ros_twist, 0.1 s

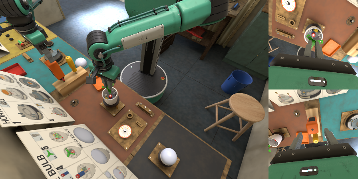R 717 -256 257, 0 1 -100, -25 -97 -1, 70. L 700 45 194, 1 1 -100, -2 -100 -1, 11. Base. Camera 958 278 657, -52 -21 -83, -43 90 3

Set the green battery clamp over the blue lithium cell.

right_twist: {linear: {x: 0.000, y: 0.000, z: 0.000}, angular: {x: 0.00, y: 0.00, z: 0.00}}
right_gripper: {position: 0.070}
left_twist: {linear: {x: 0.002, y: -0.001, z: -0.141}, angular: {x: 0.00, y: 0.00, z: 0.00}}
left_gripper: {position: 0.000}
cmd_vel: {linear: {x: 0.000, y: 0.000}, angular: {z: 0.00}}
